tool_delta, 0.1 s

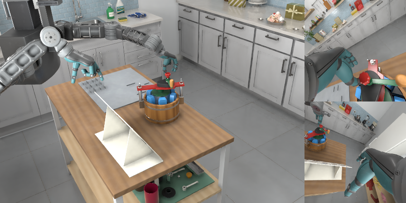R -294 542 1111, 0 100 0, 100 0 9, 72, tips 15 -12 123, 16 105 124, 7 44 75, -10 40 66. L 61 759 1614, -1 100 0, -76 0 -65, 46, tips 10 -14 124, 23 -76 125, 6 -76 125, -10 -40 66. Base. Camera 1035, -3 51 86, 100 6 0

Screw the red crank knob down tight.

R500501500500500500499t500500500i500500500m500500500r500500499 L509492499500500500491t507490499i500499500m500500500r500500500 B500500500
